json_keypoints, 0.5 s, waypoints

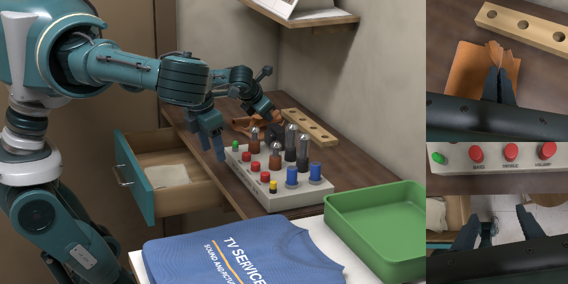R 342 -260 906, 26 3 -97, 7 -100 -1, 60. L 648 -5 846, 60 29 -74, 16 -96 -25, 3. Base. Camera -286 -1537 1567, 40 82 -41, 90 -44 -1
{"right": {"points": [310.7, -263.0, 1021.5, 338.6, -219.7, 905.8, 344.6, -299.9, 905.3]}, "left": {"points": [575.7, -40.0, 935.5, 650.0, -15.9, 843.6, 646.3, 6.1, 849.3]}, "base": [0.0, 0.0, 0.000]}

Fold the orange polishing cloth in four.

{"right": {"points": [310.7, -262.9, 1021.5, 338.6, -219.7, 905.9, 344.6, -299.9, 905.3]}, "left": {"points": [576.2, -42.0, 934.1, 651.6, -25.0, 840.8, 646.2, 7.7, 848.5]}, "base": [0.0, -0.1, 0.000]}
